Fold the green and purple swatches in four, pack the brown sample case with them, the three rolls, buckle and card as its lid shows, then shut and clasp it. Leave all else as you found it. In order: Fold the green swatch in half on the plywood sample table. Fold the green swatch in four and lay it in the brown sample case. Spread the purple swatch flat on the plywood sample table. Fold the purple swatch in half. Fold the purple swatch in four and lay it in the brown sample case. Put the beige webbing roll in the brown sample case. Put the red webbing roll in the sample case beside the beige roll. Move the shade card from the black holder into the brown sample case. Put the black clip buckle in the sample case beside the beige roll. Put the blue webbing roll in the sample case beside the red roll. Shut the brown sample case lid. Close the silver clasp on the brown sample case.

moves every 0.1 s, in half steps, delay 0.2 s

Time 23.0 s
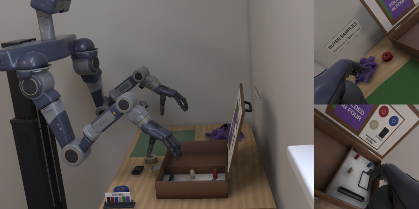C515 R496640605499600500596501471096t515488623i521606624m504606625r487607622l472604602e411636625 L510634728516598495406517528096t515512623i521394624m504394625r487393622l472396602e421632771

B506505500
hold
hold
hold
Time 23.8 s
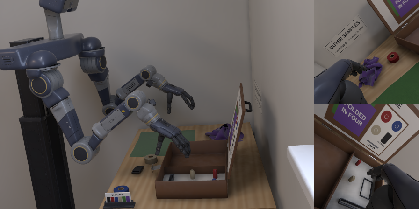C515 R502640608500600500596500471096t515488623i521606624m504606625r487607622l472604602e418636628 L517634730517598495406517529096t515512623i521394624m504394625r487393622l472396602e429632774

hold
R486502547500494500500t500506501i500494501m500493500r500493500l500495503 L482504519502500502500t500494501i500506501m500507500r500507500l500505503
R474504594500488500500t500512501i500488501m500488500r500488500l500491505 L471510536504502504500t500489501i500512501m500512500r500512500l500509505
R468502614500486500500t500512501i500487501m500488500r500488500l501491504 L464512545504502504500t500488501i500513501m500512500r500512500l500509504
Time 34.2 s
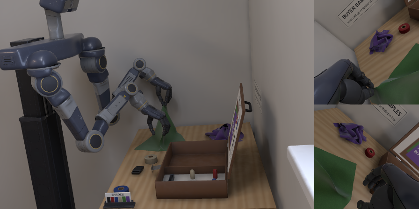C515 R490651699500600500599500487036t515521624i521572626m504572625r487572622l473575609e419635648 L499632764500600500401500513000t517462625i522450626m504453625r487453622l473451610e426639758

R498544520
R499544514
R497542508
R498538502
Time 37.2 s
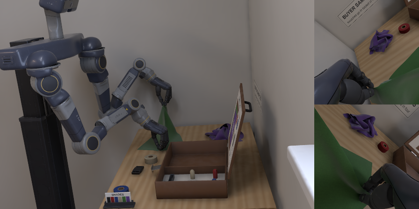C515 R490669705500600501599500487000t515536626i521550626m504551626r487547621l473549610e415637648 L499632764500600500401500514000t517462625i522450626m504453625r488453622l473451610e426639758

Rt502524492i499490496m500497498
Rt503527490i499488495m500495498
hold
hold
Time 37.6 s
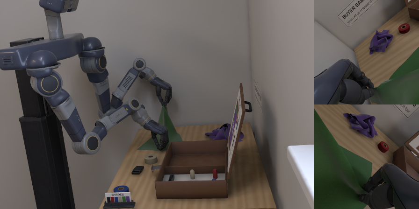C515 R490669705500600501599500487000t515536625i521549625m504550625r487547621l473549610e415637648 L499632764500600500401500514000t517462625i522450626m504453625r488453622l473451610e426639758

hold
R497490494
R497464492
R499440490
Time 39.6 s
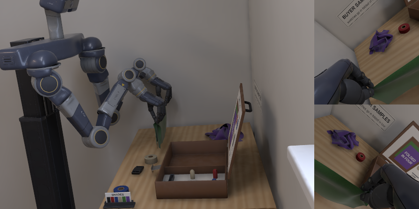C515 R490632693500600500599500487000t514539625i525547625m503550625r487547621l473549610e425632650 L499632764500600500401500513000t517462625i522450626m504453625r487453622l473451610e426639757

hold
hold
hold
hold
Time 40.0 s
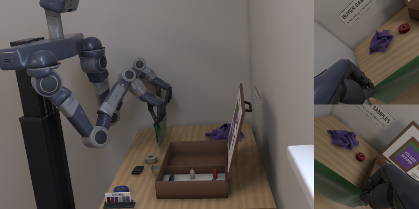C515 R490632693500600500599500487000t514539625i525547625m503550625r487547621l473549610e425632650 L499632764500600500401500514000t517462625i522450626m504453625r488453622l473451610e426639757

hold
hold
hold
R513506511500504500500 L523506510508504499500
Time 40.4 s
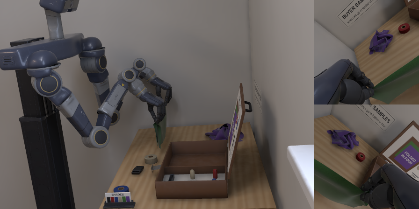C515 R490632693500600500599500487000t514539625i525547625m503550625r487547621l473549610e425632650 L499632764500600500401500513000t517462625i522450626m504453625r488453622l473451610e426639757

R532518521500508500500 L551516518514508497500
R547536512 L561536509510506497500
R556552497500500498500 L561552495504502498500
R559558487500496498500 L559558487
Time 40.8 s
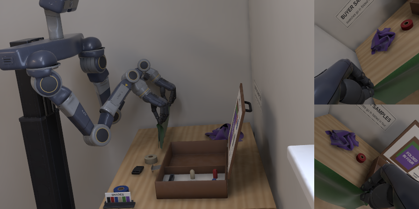C515 R495635696499600500599501484000t514539625i525547625m503550625r487547621l473549610e427630652 L507635766501600506401500517000t517462625i522450626m504453625r488453622l473451610e428638760

R557558485500494498500 L557558485
R559558485502492498500 L557558487
R559558487502492498500 L559558489
R559558487500492498500 L559558489e519492512
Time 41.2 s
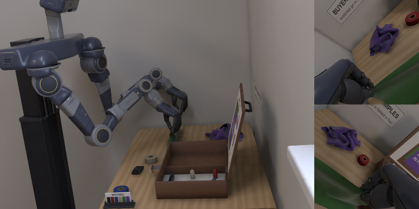C515 R508648694500600500599500487000t514539625i525547625m503550625r487547621l473549610e428630650 L520648764501600507402499518000t517462625i522450626m504453625r488453622l473451610e430638759

R559558487500494498500 L557556489
R555550487502496498500 L553548490498496498500
R547540490502496498500 L547540490494494499500
R539530491 L541530491492494499500
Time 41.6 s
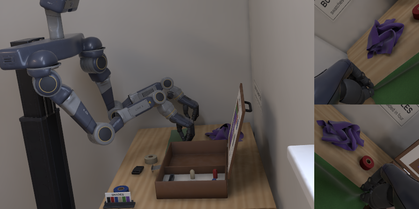C515 R523662691499600500600501492000t514539625i525547625m503550625r487547621l473549610e433627649 L535662762500600506401499517000t517462625i522450626m504453625r488453622l473451610e436636761

R533522491 L533522495490492499500
R519512494 L518510498
R504504496
R498498498
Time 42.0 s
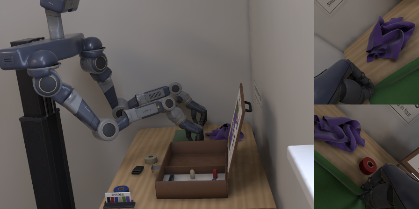C515 R530667690500600500600500493000t514539625i525547625m503550625r487547621l473549610e436624650 L542667761499600500401499512000t517462625i522450626m504453625r488453622l473451610e441634763

hold
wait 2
Ri495490496 Lt501476491i498511495
Rt502515494i496495498m501500499r500505501l499505500 Lt500484494i498505497m500499499r499495500l498495500
Rt502499498i497508500m501510500r500510500l498515501 Lt499500498i499493500m500489500r500490500l498486501
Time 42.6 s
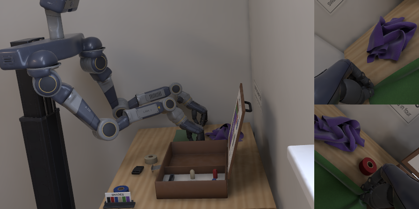C515 R530668690500600500600500493000t514539625i525547625m503550625r487547621l473549610e436624650 L542667761500600500401500512000t517462625i522450626m504453625r488453622l473451610e441634763

Rt502488500i498517501m501511500r499518500l499521501 Lt498512499i499486499m500485500r499479502l499479501
Rt502485500i500518500m500515500r500514500l500515500 Lt499515500i499486499m500482501r500485500l501485500
Rt501487501i499514500r501509500l501507499 Lt499513501i500489500r500490499
Rt500495500i499505499m500506500r501505500l501502499 Lt500505500m500494500l501498499
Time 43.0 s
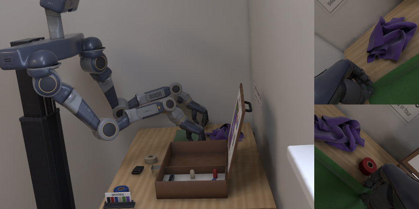C515 R530668690500600500600500493004t515538624i522555625m504558625r487556622l471562611e436624650 L542667761500600500401500512004t516462623i521443625m504444625r487442622l471438611e441634763

Lt500501500i500499500
R498492500i500499500 L498492498
R498462500 L498462498
R496432500500498500500 L498430498500502500500
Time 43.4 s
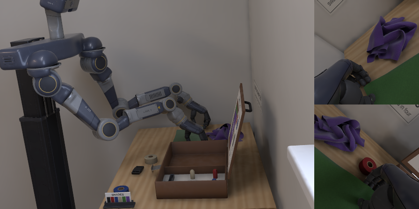C515 R530668690500600500600500493027t515526624i521568625m504568625r488567622l472570610e436624650 L542667761500600500401500512027t515474624i521432625m504433625r487432621l472430610e441634763

R494426505500492500500 L495416488500508500500
R489442513500486500500 L494418475500518500500e528478526
R484464527500476500500 L494424457500532500500e534472529
R479482536498464500500 L493426443500542500500
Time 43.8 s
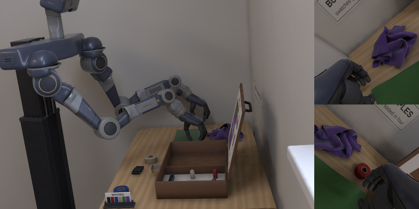C515 R530656690500600500600500496027t515526624i521567625m504568625r488568622l472570609e438623650 L542655760500600500401500515027t515474624i521432625m504433625r487432621l472430610e444632765

R474490542500460500500 L492428433498548502500
R474492542500460500500 L491434435498550502500
R472492542500458500500 L497456440500548500500
R472492544500456500500 L503482444500548500500
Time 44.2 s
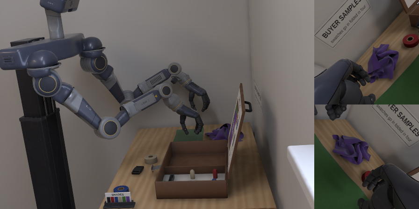C515 R526651698500600500598500519027t515526624i521567625m504568625r488568622l472570609e438623650 L541639748500600500409500542027t515474624i521432625m504433625r487432621l472430610e452626770

R472492548502454500500 L508514451498548500500
R472490550502452500500 L514536457498548500500
R472490548500452500500 L511542463500548500500
R472492546500452500500 L501536466500548500500
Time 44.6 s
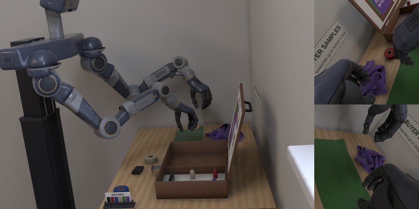C515 R520650708500600500586500551027t515526624i521567625m504568625r488568622l472570609e438622650 L542635736500600500431500572027t515474624i521432625m504433625r487432621l472430610e460620771

R472492542500456500500 L486528473500548498500
R475492540502462500500 L475518482498548498500
R475492540502464500500 L465512487498548500500e512488503
R477492538500464500500 L461508489500548500500
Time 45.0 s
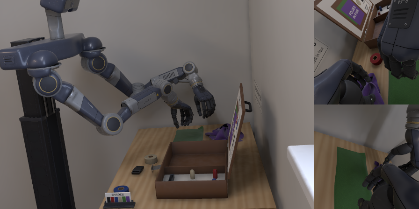C515 R515648718500600499563500577027t515526624i521567625m504568625r488568622l472570609e441620652 L543643729500600500462500592027t515474624i521432625m504433625r487432621l472430610e465618768

R477492538500462500500 L459506488500548500500
R477492534500466500500 L463506489500546500500
R484494521502480500500 L477504492500528500500
R494498505502492500500 L490500497
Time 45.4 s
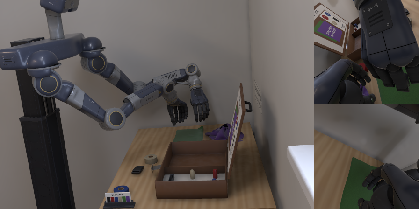C515 R510647727500600500539500592027t515526624i521567625m504568625r488568622l472570609e444615656 L535646727500600500497500600027t515474624i521432625m504433625r487432621l472430610e467616769

hold
R498498498
R498504498t500495500i500505500m500504500r500505500l500505500 L498504498t500505500i500495500m500495500r501495500l500495500
R505532490500500500500m500505500 L503532492t500511500i500489500m500489500r501489500l500489500
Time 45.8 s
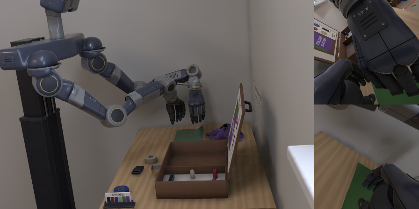C515 R508647730500600500530500595027t515526624i521567625m504568625r488568622l472570609e445613657 L533647726500600500510500599027t515474624i521432625m504433625r487432621l472430610e467616768

R510564483500498500500 L509564487502496500500r500490500
R512576481500496500500 L511574485
R509570485 L509568487500496500500
R503556492 L503556494
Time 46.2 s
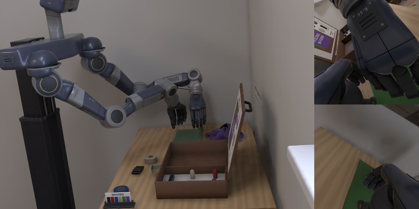C515 R509654728500600500529500596035t515522624i521572625m504572625r488572622l472575609e444614657 L534654725500600500509500600044t515482624i521423625m504423625r488423622l472421610e467617766

R498544496 L498542498
R496530500 L496530500
R496518500 L496520500
R498508498
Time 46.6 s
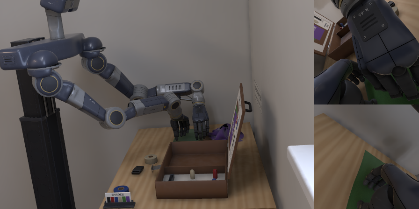C515 R511667726500600500528500596036t515521624i521572625m504573625r488572622l472575609e443615657 L535667723499600500507500600048t515485624i521422625m504422625r487421622l472419610e466619763

hold
hold
Rt500505500i500495500m500495500r500495500l500496500 L498504500t500494500i500505500m500504500r500505500l500503500
hold
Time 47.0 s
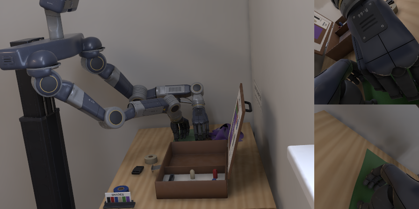C515 R511669727500600500528499596036t515521624i521572625m504572625r488572622l472575609e443615657 L535669723500600500507500600049t515485624i521422625m504422625r487421622l472419610e466620763

Rr500495500l500496500 Lm500504500r500505500l500503500
Rt500504500i500495500m500495500r500495500l500495500 Lt500495500i500504500m500504500r500505500l500503500
R496504498t500504500i500495500r500495500l500495500 Li500504500m500504500r500505500l500503500
Rt500504500i500495500m500495500r500495500l500495500 Li500504500m500504500r500505500l500504500
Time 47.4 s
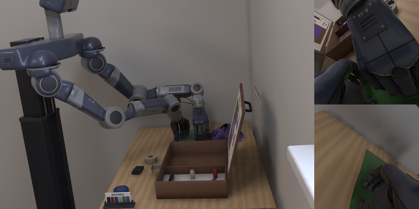C515 R511669727500600500528500596028t515525624i521568625m504568625r488567622l472571609e443615657 L535669723500600500507500600041t515482624i521426625m504426625r487427622l472422610e466620763

Rt500505500i500495500m500495500r500495500l500494500 Lt500496500i500504500m500504500r500505500l500504500
Rt500505500i500494500m500495500r500495500l500494500 Lt500495500i500504500m500504500r500505500l500504500
Rt500505500i500494500m500495500r500495500l500494500 Li500504500m500504500r500505500l500504500
Rt500506500i500493499m500495500r500495500l500494500 Lt500495500i500504500m500504500r500505500l500505500
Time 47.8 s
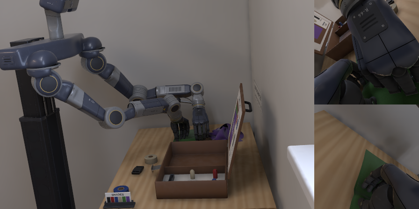C515 R511669727500600500528500596020t515528625i521563626m504562625r488561622l472563610e443615657 L535669723500600500507500600035t515480624i521430625m504431625r487433622l472427610e466620763

Rt500507500i500491499m500495500r500495500l500494500 Lt500495500i500504500m500504500r500505500l500506500
Rt501508499i500492499m500495500r500495500l500494500 Lt500494500i500504500m500504500r500505500l500506500
Rt501508499i500494500m500495500r500494500l500494500 Lt500494500i500504500m500504500r500505500l500506500
Rt501508500i500494500m500495500r500494500l500494500 Lt500494499i500504500m500504500r500505500l501506500
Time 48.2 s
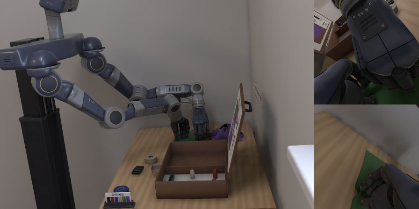C515 R511669727500600501528499596009t514532625i521555626m504556625r488554622l472556610e443615657 L535669723500600500507500600027t515477625i521434625m504436625r487439622l472434610e466620763

Rt501506500i500494499m500495500r500495500 Lt500493499i500505500m500504500r500505500l501506500
Rt500504499m500495499 Li500505500m500504500r500505500l500506500
Rt501509497i499495498m500497499 Lt500495500i500505500m500504500r500505500l500506500
Rt502517494i498491496m500495497 Lt500496500i500505500m500504500r500506500l500506500
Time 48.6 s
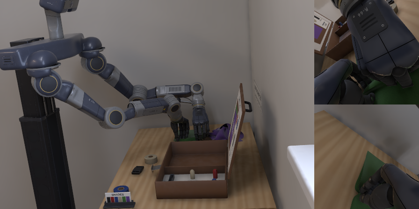C515 R511669727500600500528499596000t515536626i522550626m504551626r488548622l472549610e443615657 L535669723500600500507500600017t515471624i521439625m504440625r487445622l473441610e466620763

Rt503525491i498488495m500494497 Lt499496500i500505500m500504500r500505500l500506499
Rt503525491i498487495 Lt499495500i500506500m500505500l500505499
Lt500495500i500506500m500505500
Lt500494500i500507499m500505500
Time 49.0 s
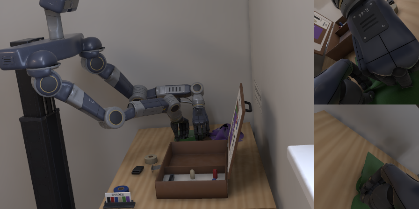C515 R511669727500600500528500596000t514538625i521549625m504550626r488547622l472549610e443615657 L535669723500600499507501600009t515468624i521444626m504445625r487452622l472449609e466620763

Lt500497499i500508498m500506499
Rm501494497 Lt500493498i500505498m500502499
Lt501485496i499509497m500504498
Lt501477493i499511496m500505497
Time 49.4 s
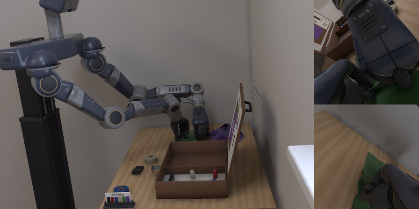C515 R511669727500600501528499596000t513540625i517547624m503550626r488547622l472549610e443615657 L535669723500600499507501600004t516468625i521449626m504448626r487453622l472451609e466620763

Rt504522491 Lt502475491i499512495m500506497
Lm501507497
Lt501476491
hold
R497490494498500500500 L496492498500500500500
R495466490498500498500 L495468494500500498500e501494510
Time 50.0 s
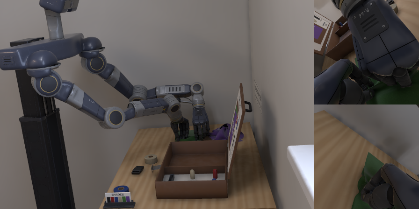C515 R511669727500600501528499596000t513540625i517547624m503549626r488547622l472549610e443615657 L535669723500600500507500600002t517465625i523449626m504448626r487453622l472451609e466620763

R495438488500500496500 L495440490500500496500
R493418485501500494500 L493418485501500494500
R493412485499500494500 L493412483499500494500
R493412485499500494500 L495412486499500494500
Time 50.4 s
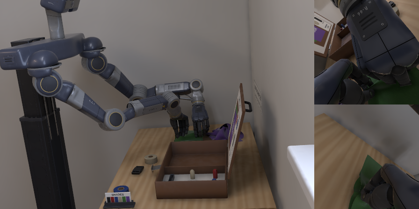C515 R511662725502600500528500596000t513540625i517547624m504549626r488547622l472549610e442617655 L535663722501600500507500600001t517464625i523449626m504448626r487453622l472451609e466619765

R495412486498500496500e519484488 L495412486499500494500
R495414484498500496500 L493412485498500496500
R495414484498498496500 L493414485498500496500e523470508
R493414485499498494500 L493414483501500494500
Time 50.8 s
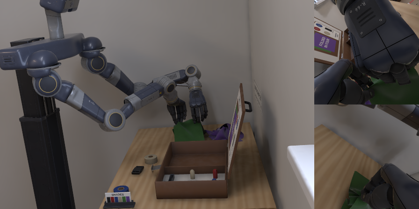C515 R510643722507600499528499596000t512540625i517547624m504549626r488547622l472549610e444616652 L535643719506600499507500600001t517464625i523449626m504448626r487453622l472451609e468617766

R495432490 L495432488500500496500i496514494
R495468494 L497466494
hold
R498500498
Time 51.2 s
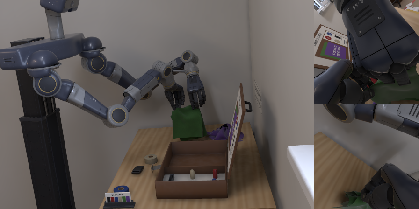C515 R510626719511599498527499596000t512540625i517547624m504549626r488547622l472549610e448612651 L534626716510599499507500600001t517464625i523448626m504448626r487453622l472451609e472611767

hold
hold
hold
L496500496
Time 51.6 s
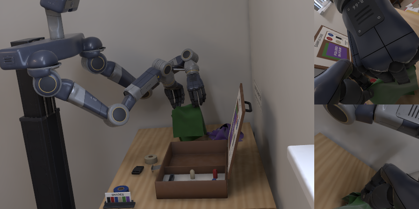C515 R510625719510599498527499596000t512540625i517547624m504549626r488547622l472549610e448611651 L534625716510600499507501600001t516464625i520448626m504448626r487453622l472451609e473610767

hold
hold
L496498500500500498500
hold
